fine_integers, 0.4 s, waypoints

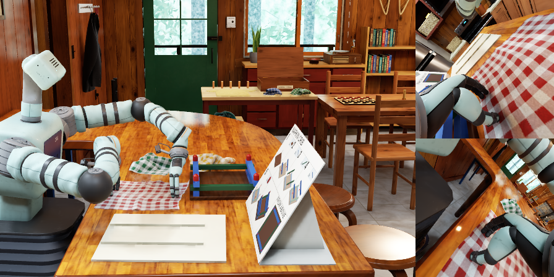R 321 7 1012, 0 0 -100, 4 100 0, 42, tips 12 12 104, 17 66 105, 4 67 105. L 535 -6 1012, 0 0 -100, -4 100 0, 42, tips 12 -12 105, 17 -66 105, 3 -66 105. Base. Camera 695 -1695 1626, -3 97 -24, 100 3 0
32073,722,101226,-602,-31397,-71,4234,1218,1155,10428,1719,6620,10534,353,6678,10504,53496,-594,101245,-556,31409,-24,4188,1200,-1185,10463,1737,-6646,10548,304,-6620,10487,0,0,0

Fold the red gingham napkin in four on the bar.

32106,656,101095,-611,-31398,1,3215,1256,1659,10426,1776,6123,10520,365,6160,10499,53426,-588,100988,-545,31423,1,3177,1247,-1674,10464,1804,-6136,10548,372,-6118,10519,15,-16,-1
